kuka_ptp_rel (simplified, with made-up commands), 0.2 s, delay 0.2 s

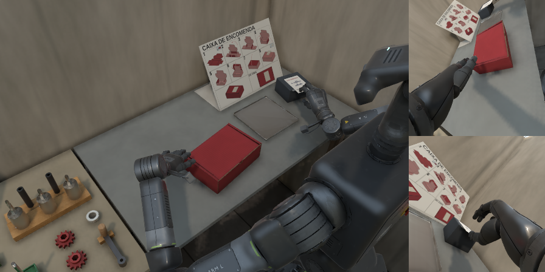R joints 22 69 -64 108 -54 -75 116, 475 -441 950, 77 -43 -48, 48 -12 87, 31, tips 15 24 125, 24 70 125, 6 70 126, -10 40 66, -21 39 59. L joints 26 48 -17 108 76 -77 -28, 439 246 963, 4 -5 -100, -55 83 -7, 30, tips 55 -104 75, 26 -143 97, 4 -153 102, -18 -143 101, -40 -122 85. Torso joints 351. Base. Camera -142 593 1838, 55 -44 -71, -63 -78 0

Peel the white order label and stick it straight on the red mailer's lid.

R: PTP_REL {A1 -0.13, A2 -0.21, A3 0.22, A4 -2.59, A5 -0.91, A6 1.41, A7 2.13}
R: GRIP(31.3)
L: GRIP(30.0)
